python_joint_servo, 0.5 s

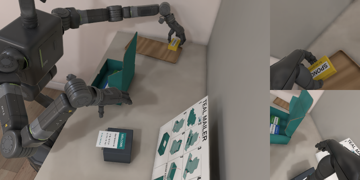R joints 70 47 -27 102 87 -87 -12, 522 -211 989, 10 14 -99, 57 81 17, 96, tips 15 -12 123, 21 106 124, 4 106 126, -13 107 121, -28 104 102. L joints 86 50 -55 45 78 -66 -20, 667 509 876, 0 0 -100, -99 14 0, 51, tips 15 -12 124, 24 -78 126, 7 -78 126, -10 -40 61, -21 -40 55. Torso joints 189. Base. Camera 748 -749 1674, -18 68 -71, 96 29 4
right.servo_j([1.220, 0.824, -0.475, 1.785, 1.519, -1.512, -0.216])
right.gripper.move(0.096)
right.move_thumb(0.015, -0.012, 0.123)
right.move_index(0.021, 0.106, 0.124)
right.move_middle(0.004, 0.106, 0.126)
right.move_ring(-0.013, 0.107, 0.121)
right.move_little(-0.028, 0.104, 0.102)
left.servo_j([1.499, 0.878, -0.959, 0.781, 1.363, -1.150, -0.348])
left.gripper.move(0.051)
left.move_thumb(0.015, -0.012, 0.124)
left.move_index(0.024, -0.078, 0.126)
left.move_middle(0.007, -0.078, 0.126)
left.move_ring(-0.010, -0.040, 0.061)
left.move_little(-0.021, -0.040, 0.055)
torso.move(0.189)
base.move(0.000, 0.000, 0.000)

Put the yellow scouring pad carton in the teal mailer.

right.move_index(0.021, 0.106, 0.125)
right.move_middle(0.004, 0.106, 0.125)
right.move_little(-0.028, 0.104, 0.103)
left.servo_j([1.528, 0.875, -0.956, 0.776, 1.353, -1.179, -0.343])
left.gripper.move(0.036)
left.move_thumb(0.015, -0.025, 0.123)
left.move_index(0.023, -0.072, 0.125)
left.move_middle(0.007, -0.071, 0.124)
left.move_ring(-0.010, -0.041, 0.057)
left.move_little(-0.021, -0.042, 0.051)
